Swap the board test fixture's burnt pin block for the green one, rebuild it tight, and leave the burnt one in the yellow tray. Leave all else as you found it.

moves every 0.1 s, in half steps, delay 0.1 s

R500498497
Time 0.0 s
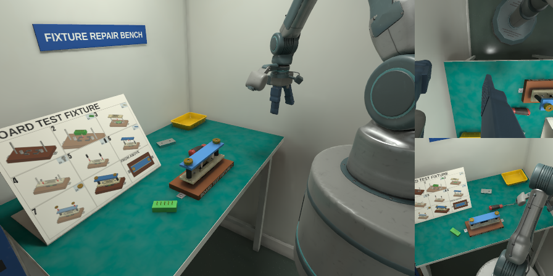C525 R568581470501600499423500436090e579446407

E501510
E505536
E509569
E513597
E515609
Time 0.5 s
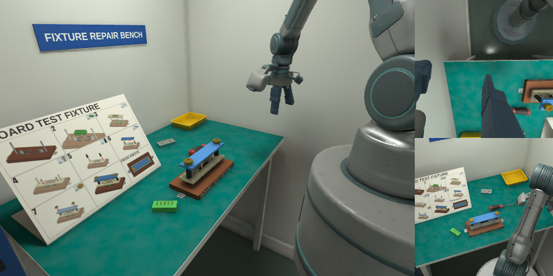C525 R568581470501600499423500436090e579446407

E514600
E510571
hold
hold
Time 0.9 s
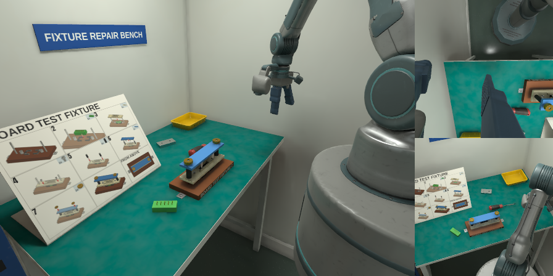C525 R568581470501600499423500436090e579446407

hold
hold
hold
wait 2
B500499503
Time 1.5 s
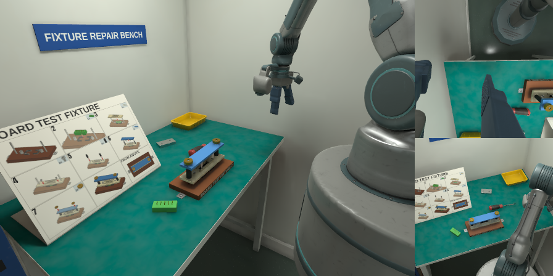C525 R568581470501600499423500436090e579446407

B500497509
B501494518
B501491527
B501488535
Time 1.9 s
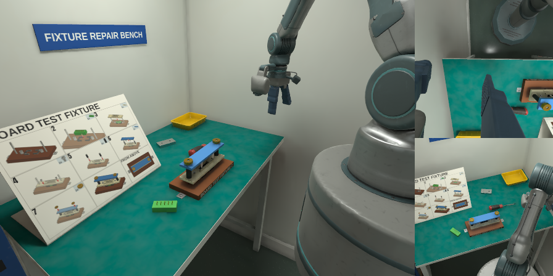C525 R563581471501600499426500433090e577446408

B502486543
B503483551
B503481558
B503479565
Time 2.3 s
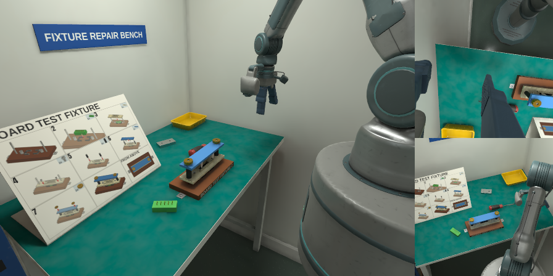C525 R549581470501600499437500423090e573446410

B503477570
B504475575
B504474579
B504473582
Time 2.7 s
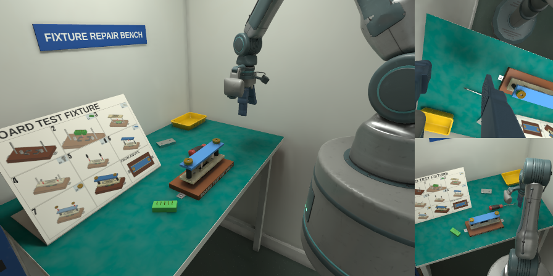C525 R530581465501600500454500411090e565446411

B504472585
B505471586
B505471587
B505472586
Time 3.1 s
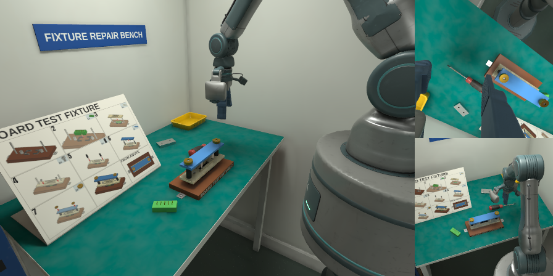C525 R509581455501600500478500403090e556446411

B505472584
B504473582
B504474579
B504476575
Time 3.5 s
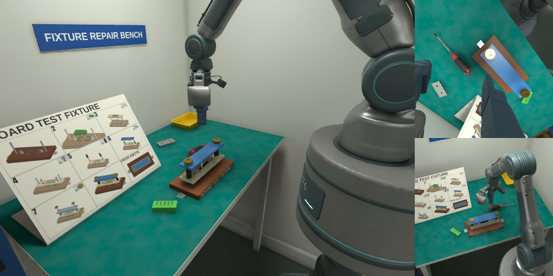C525 R491581440501600500502500400090e548446409

B504477570
B503479564
B503481557
B502483550
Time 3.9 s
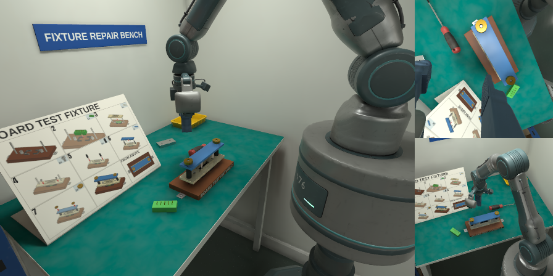C525 R480581425501600500520500402090e541446405

B502486543
B501488535
B501491527
B501494518
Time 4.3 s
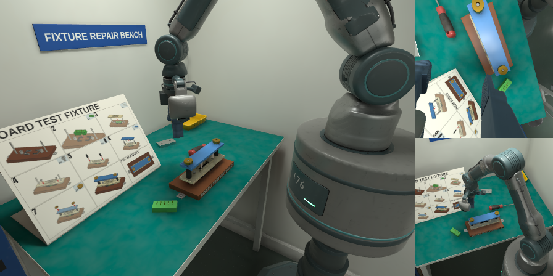C525 R475581416501600500531500405090e538446403

B500497509
hold
hold
hold
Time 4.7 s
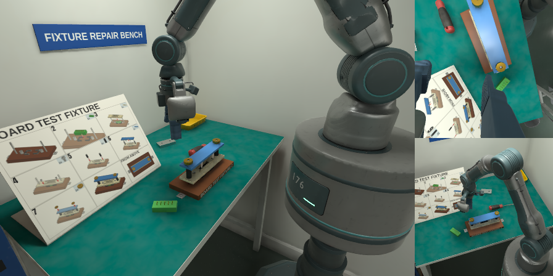C525 R475581415501600500532500405090e538446403

hold
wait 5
R505494497
hold
hold
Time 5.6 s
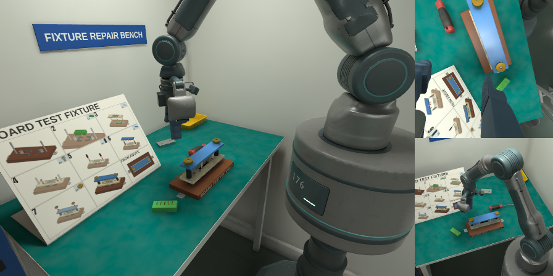C525 R475580415501600500532500405090e538446403

hold
R503498497500516500500
R505498497500536500460
R509498496500558500460
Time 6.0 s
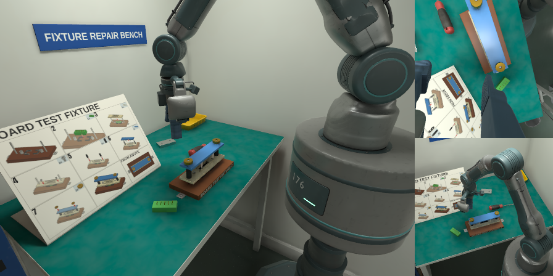C525 R475580414501600500525500403090e538446403

R509498496500574500460
R510498495500586500500
R510498493500592500466
R511498493500594500500
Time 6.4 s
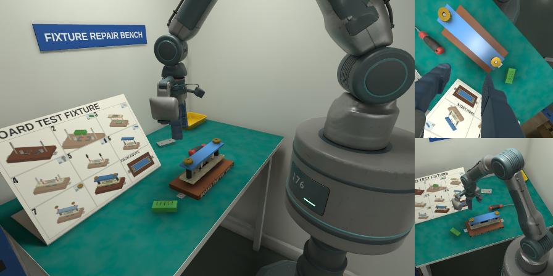C525 R477581414501600500470500405050e539445402

R511498495500594500500
R511500495500594500500
R512500495500596500500
R511498496500596500500
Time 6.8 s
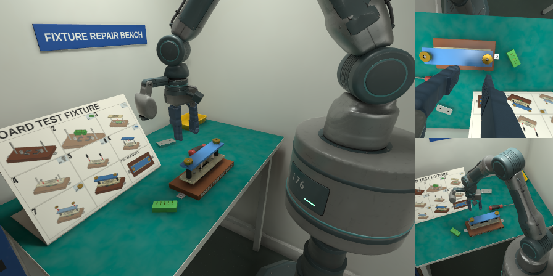C525 R479581413501600499416501445042e540445402

R509498496500594500500
R510498495500594500500
R511500493500596500500
R512500494500596500500
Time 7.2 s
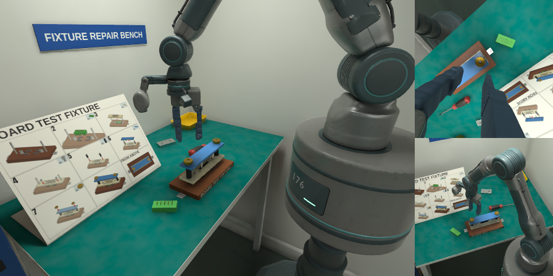C525 R480581412501600499401501511042e541444402

R511498496500594500500
R511498496502594499500
R511498495502594499500
R509500495500586500500
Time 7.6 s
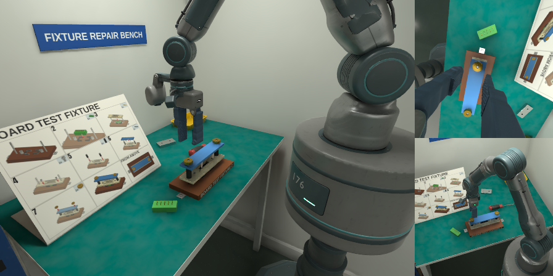C525 R482582411500600500431501572042e542443401

R508498496500574500500
R506498497500556500500
R506498496500538500500
R505498497500518500500
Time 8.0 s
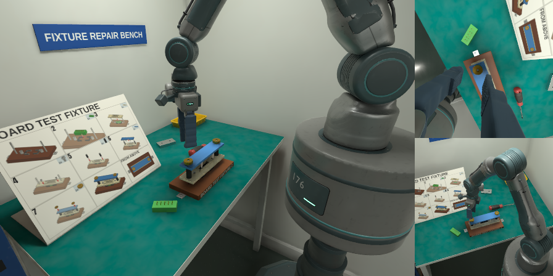C525 R483582411500600500473500596042e542443401

hold
hold
hold
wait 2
R504516499
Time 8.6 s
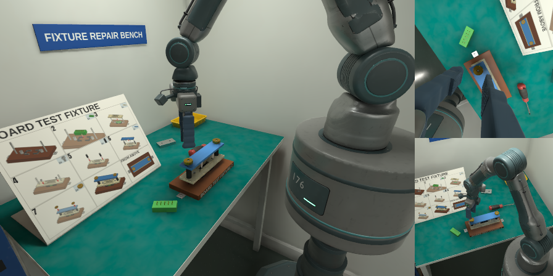C525 R483582411500600500478500597042e542443401

R504536501
R504550501
R504550501502500500500
R504540499
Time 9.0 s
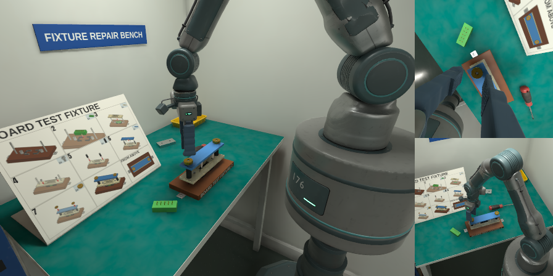C525 R484591411500600500477500597042e536447402

R505526497
R505512497
hold
hold
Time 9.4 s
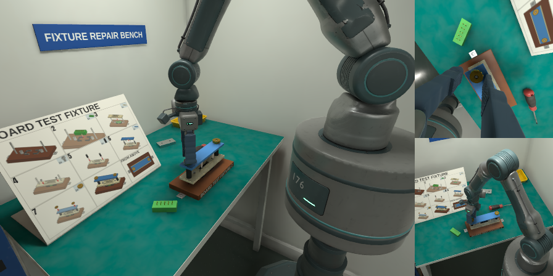C525 R484595411500600500477500597042e533449402

hold
R502500498
R502504498
R502506498
R500506498
R502506498
